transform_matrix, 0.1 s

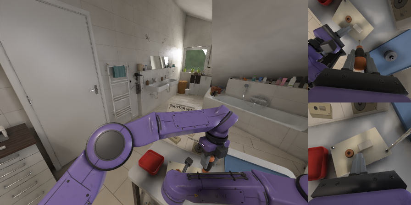R 488 -42 56, 65 -21 -73, -31 -95 0, 0. L 476 -126 204, 0 0 -100, 47 -88 0, 29. Base. Camera 136 22 589, 90 21 -38, 23 -97 0
right matrix: 0.693 -0.313 0.650 0.488 -0.232 -0.950 -0.210 -0.042 0.683 -0.005 -0.730 0.056; gripper: 0.000
left matrix: 0.883 0.470 0.001 0.476 0.470 -0.883 -0.001 -0.126 0.001 0.002 -1.000 0.204; gripper: 0.029
base: 0.000 0.000 0.000

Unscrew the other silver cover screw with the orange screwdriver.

right matrix: 0.708 -0.314 0.633 0.490 -0.231 -0.949 -0.212 -0.043 0.667 0.004 -0.745 0.045
left matrix: 0.382 0.924 0.001 0.480 0.924 -0.382 0.001 -0.127 0.001 0.001 -1.000 0.200; gripper: 0.000
